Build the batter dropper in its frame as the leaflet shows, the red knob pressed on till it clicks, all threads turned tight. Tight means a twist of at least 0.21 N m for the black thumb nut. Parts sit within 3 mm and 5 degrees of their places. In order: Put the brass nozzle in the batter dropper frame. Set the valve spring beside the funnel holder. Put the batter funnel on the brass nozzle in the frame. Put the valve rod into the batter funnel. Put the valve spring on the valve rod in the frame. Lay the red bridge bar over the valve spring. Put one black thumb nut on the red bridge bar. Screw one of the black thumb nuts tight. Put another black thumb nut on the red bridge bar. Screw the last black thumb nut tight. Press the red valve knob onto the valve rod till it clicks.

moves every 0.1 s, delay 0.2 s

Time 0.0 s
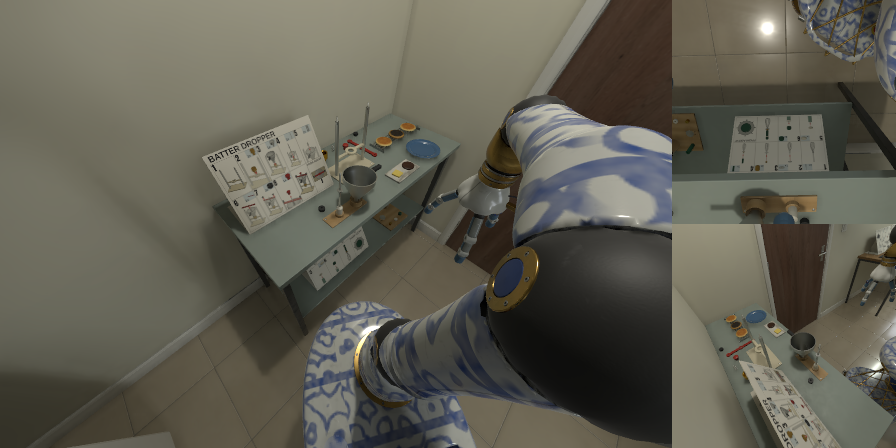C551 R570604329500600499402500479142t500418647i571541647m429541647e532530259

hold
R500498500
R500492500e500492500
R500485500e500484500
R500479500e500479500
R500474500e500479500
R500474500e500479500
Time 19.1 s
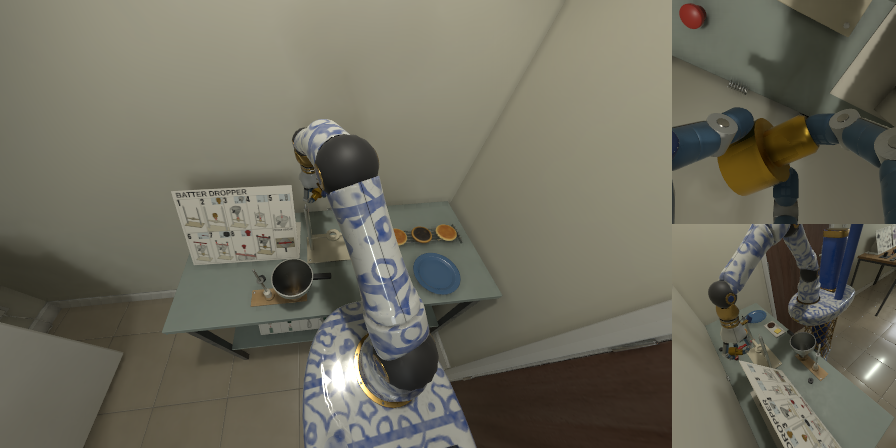C551 R479644401504598519400504501039t500469646i520511644m475516645e501551319

R460483467497494495500
R456496469497494495500
R455506470497495496500
R457514469i489493495m519477487e475508492
R459520468499500499500
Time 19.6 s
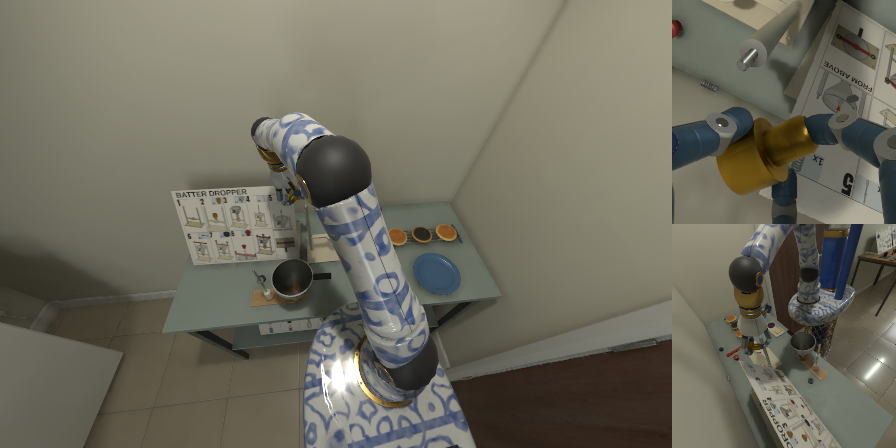C551 R461632384509598516401510497039t500469646i519511644m474515645e496547308

R461523467
R464525467500502500500i490494495m519476487
R466526467500503500500
R467527466500504500500i491494496m518476487
R467528466500504500500
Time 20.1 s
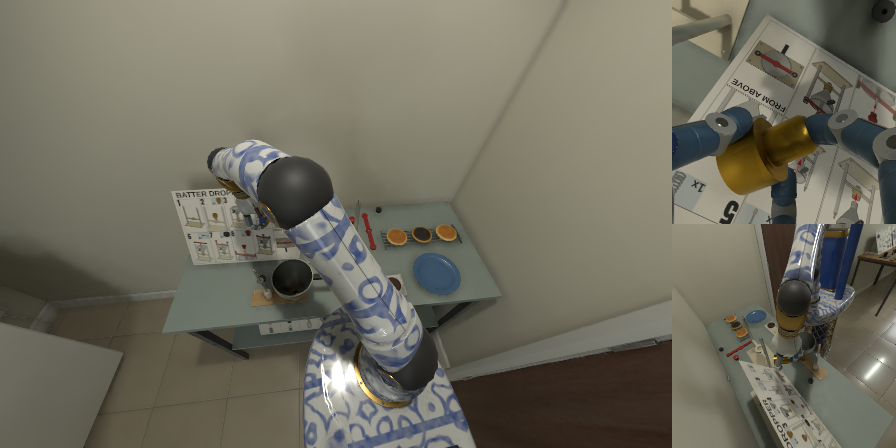C551 R439643367512598515401512496039t500469646i519511644m474515645e484551303

R468528466500504501500
R469529465500504501500i493494496
R469529465500504501500
R470529465500504501500
R471529466500504501500
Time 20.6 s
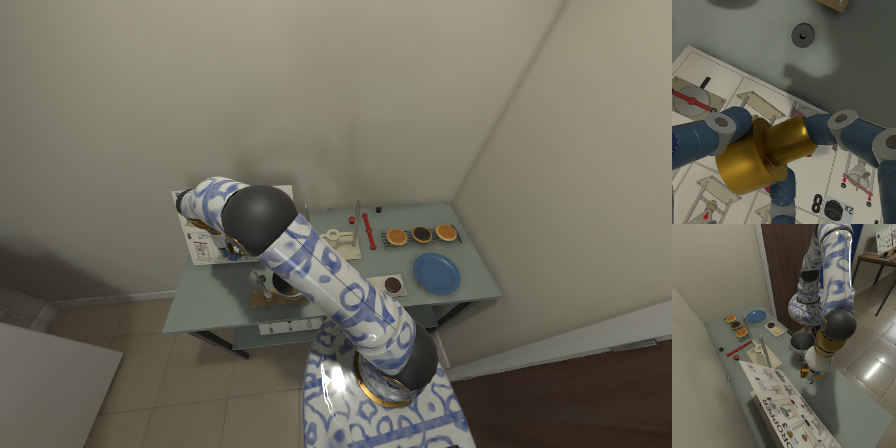C551 R421658349513598514401512504039t500468646i519511644m474514645e472559298

R471529466501504501500
R470530466501504501500t499521491i494494497m519477487
R471530466500504501500
R472530466500504501500t499522491i495494497m520477486
R474529468501504501500
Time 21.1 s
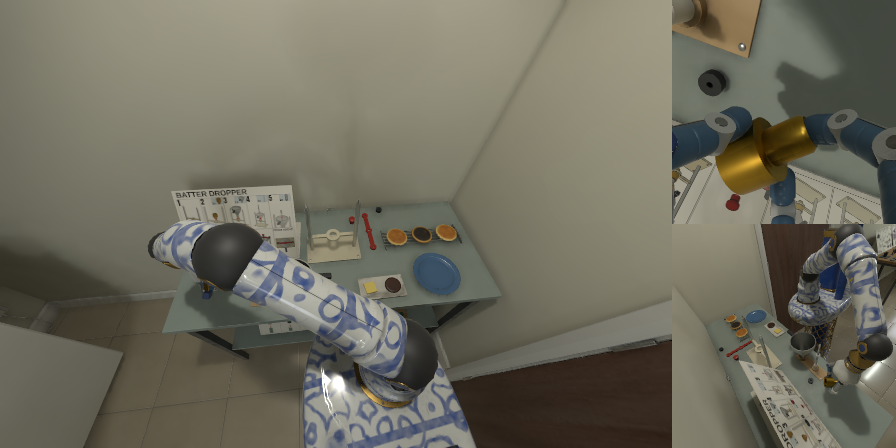C551 R405675331513598515401511512039t500468646i519511644m474514645e459571291

R477526473501504501500
R483520480500503502500
R490514488
R496506495
R499501498500500500500t499522491i496494498m520477486
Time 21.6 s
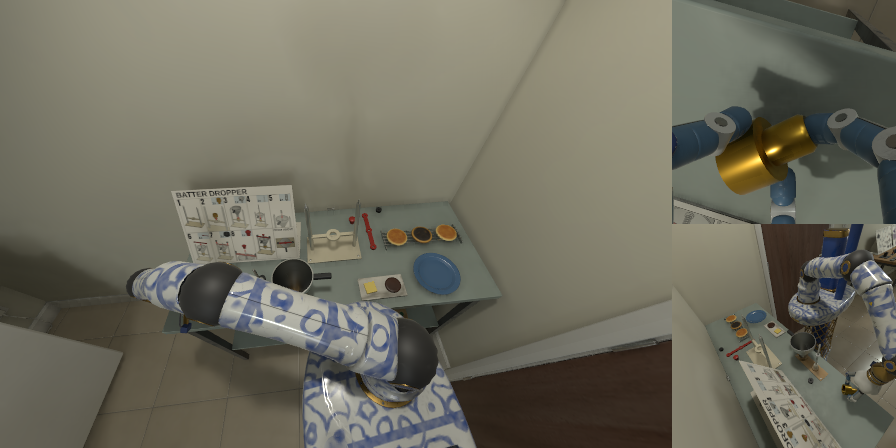C551 R392690315513598514402510519039t500468646i519510644m474514645e450587285

hold
hold
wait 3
R501498501t499522491i497494498m521477486
hold
hold
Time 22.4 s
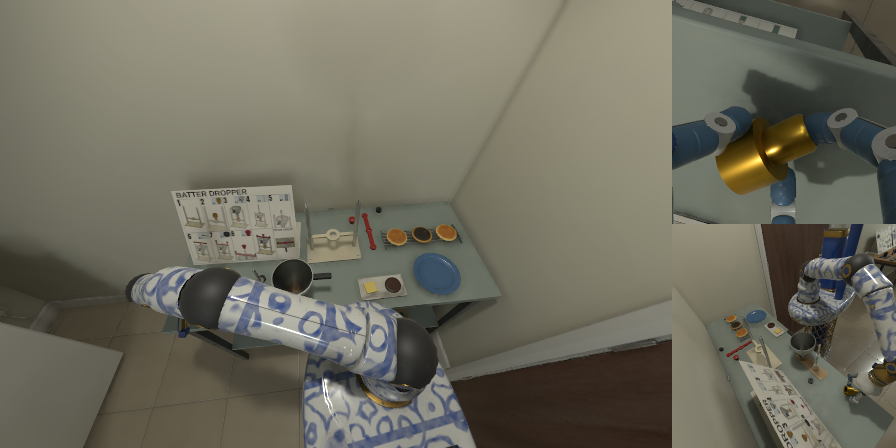C551 R391691314512598514402510519039t500468646i519510644m474514645e449588284

hold
R497502499501500499500
R495503498502500498500
R493504497503500498500
R494504497503500498500
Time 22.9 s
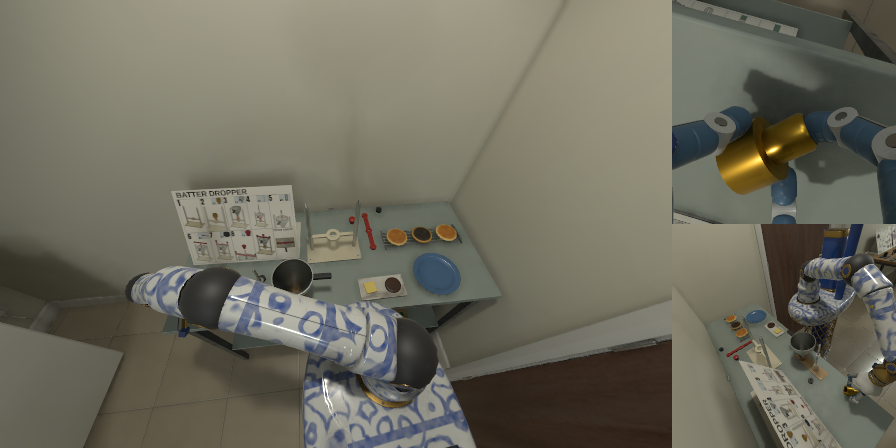C551 R390692314513598515402510519039t500468646i520510645m475515645e449589284

R494504498503500498500
R493504498503500498500
R493504498503500498500
R494504498503500498500
hold
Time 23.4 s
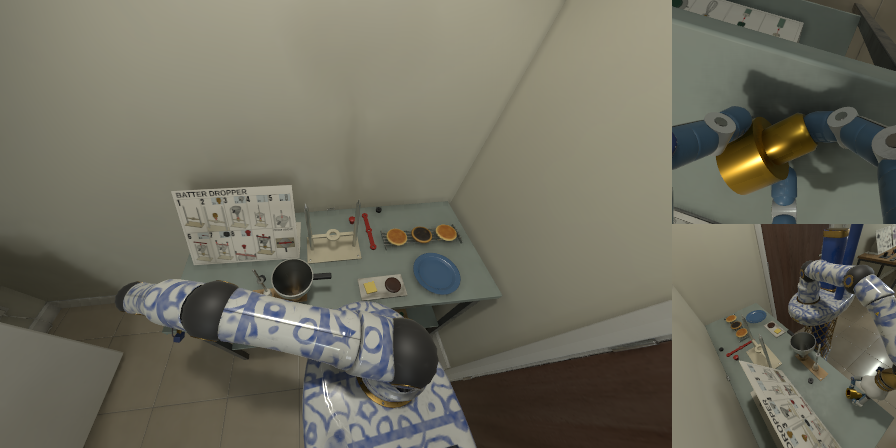C551 R387694313517597520403513520039t500468646i520510645m475515645e446598281

Rt499522491i497495498m519477487
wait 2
R500502500t499512496i498498499m512490495
Rt500500501i499500500m501500500
Rt500499500i501501500m499500500
Rt500499500i502501500m498500500
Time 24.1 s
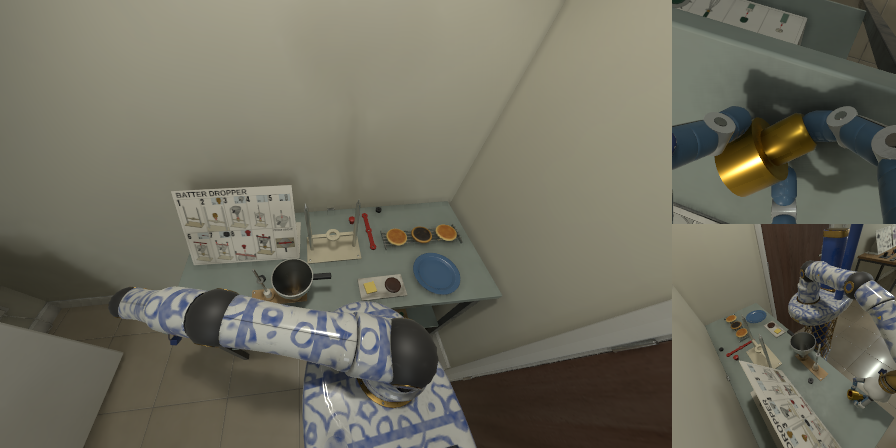C551 R385695313519596523403515520040t500468646i521509645m475515645e445602281

Rt500498500i502501500m499500500
Rt500497500i503501500m498500500
Rt500494500i510506501m494502500
Ri510507501m493503500
Rt500498500i508507501
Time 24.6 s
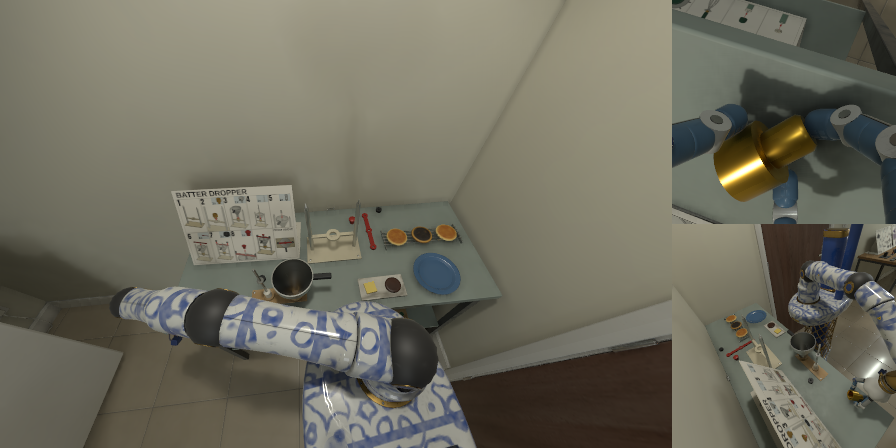C551 R385695313519596522403514520046t500465646i523511645m472517646e445603281

Ri507507501
R501498500496500503500i507506502m500500501
R503494502489500509500i508507502
R504491503483500514500
R504491504479500518500i500500501
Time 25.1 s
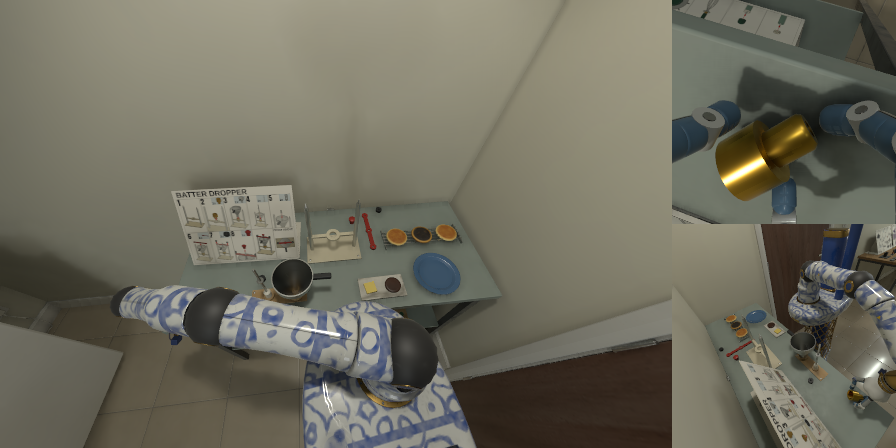C551 R385695313517596520403513520061t500461646i531518646m466520646e446600282

R503493505477500520500i498498500
R503494506476500520500
R504495506477500519500i498498499
R504496506479500518500e530503552
R506499508479500518500
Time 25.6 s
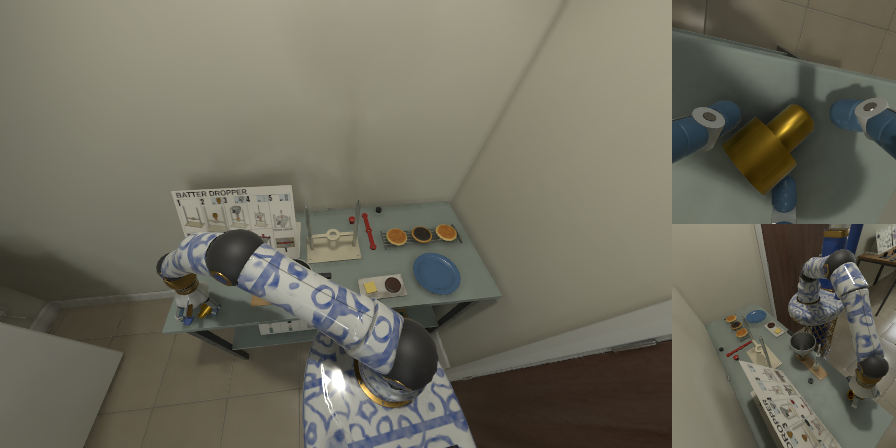C551 R386692313486598483402490519063t500461646i535520647m467519647e457583303

R508501511477500520500
R508502513475500521500
R508503512474500522500
R506504509477501521500
R504503507481501517500
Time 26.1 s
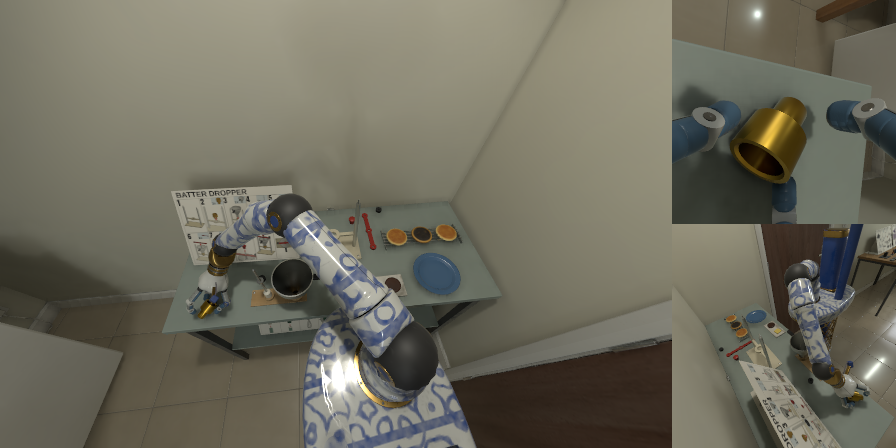C551 R389691316457574448410467527062t500461646i534519646m467519647e476593331

R502502504487500511500
hold
hold
hold
hold
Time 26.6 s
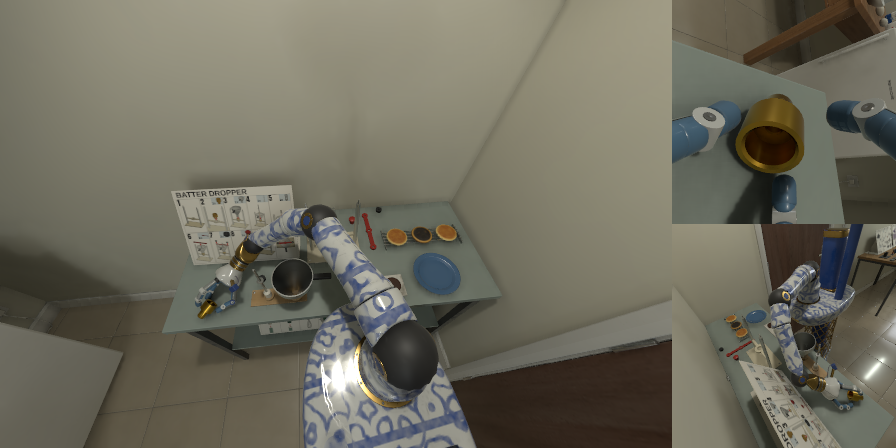C551 R390692318442545432419455539062t500461646i534519646m467519647e487613342

hold
R501502498500499501500t500501500i498499500m503498499
R501504497500498501500t500509498i489494497m512493496
R500504497500498500500t500502500i497499500m503498499
R499504498500498499500t500510498i488493497m511494497
Rt500497501i505503501m494503502
